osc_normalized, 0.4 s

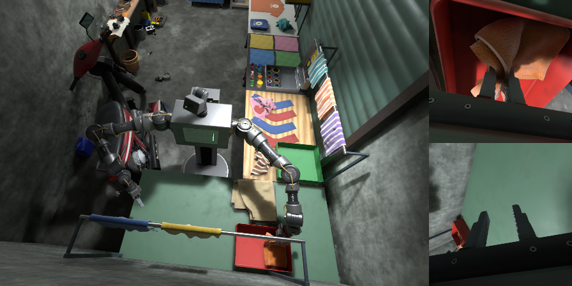R 534 -342 957, 58 42 -69, -40 -59 -70, 38. L 652 536 876, 30 -18 -94, 95 0 30, 14. Base. Camera 769 122 2278, -48 -3 -88, -9 100 2

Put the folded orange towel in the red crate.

[0.000, 0.000, 0.000, 0.000, 0.000, 0.000, 0.30, -0.050, -0.002, -0.152, 0.000, 0.128, 0.000, 0.87, 0.000, 0.000, 0.000]
